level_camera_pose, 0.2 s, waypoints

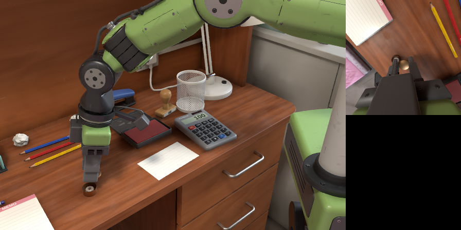R -169 485 564, -20 98 -5, -26 0 97, 29. Camera 1285, 0 53 85, 100 0 0
R458621391480598495474500597029

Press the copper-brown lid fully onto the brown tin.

R456622385480598494475500597026
